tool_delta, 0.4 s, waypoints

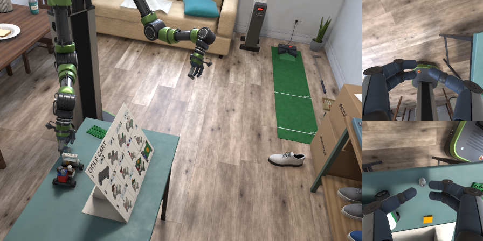R -422 1104 1059, 2 99 11, 16 -11 98, 21, tips 0 -20 129, 12 19 130, -12 18 130. L 168 936 1480, 0 100 0, -53 0 -85, 20, tips 0 19 129, 12 -18 131, -12 -18 131. Base. Camera 1142, 7 64 76, 99 -10 0

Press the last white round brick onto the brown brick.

R499499502501500500499t500500500i500499500m500500500 L500500500500500500501t500500500i500500500m500500500 B500500500
